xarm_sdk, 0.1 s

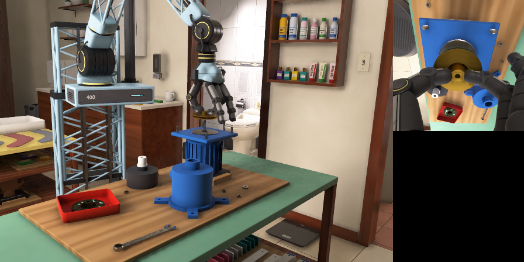R 635 221 1042, 0 0 -100, 96 29 0, 18, tips 0 -23 157, 30 94 176, 0 19 159, -30 95 177. Base. Camera 1687 -441 1240, -84 50 -21, 51 86 2
arm.set_servo_cartesian([634.9, 220.9, 1042.4, -180.0, -0.2, 107.0])
arm.set_gripper_position(101)
arm.move_thumb(0.0, -22.9, 156.8)
arm.move_index(30.3, 94.3, 175.9)
arm.move_middle(0.0, 18.6, 159.4)
arm.move_ring(-30.3, 95.0, 176.5)
base.move(0.0, 0.0, 0.0)

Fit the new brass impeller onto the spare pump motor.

arm.set_servo_cartesian([634.6, 222.0, 1036.2, -180.0, -0.2, 107.0])
arm.set_gripper_position(18)
arm.move_thumb(0.0, -6.8, 147.4)
arm.move_index(30.3, 94.4, 175.8)
arm.move_middle(0.0, -9.4, 141.4)
arm.move_ring(-30.3, 95.0, 176.6)
